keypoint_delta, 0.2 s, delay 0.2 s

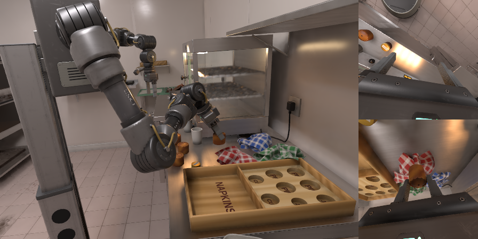R 140 336 831, 48 87 10, -19 -1 98, 43. L -179 231 1283, 0 100 0, -43 0 90, 110. Base. Camera 456, -2 30 95, 100 7 0

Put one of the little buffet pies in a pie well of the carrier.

R571501442502498503504499494 L500500501 B500500500
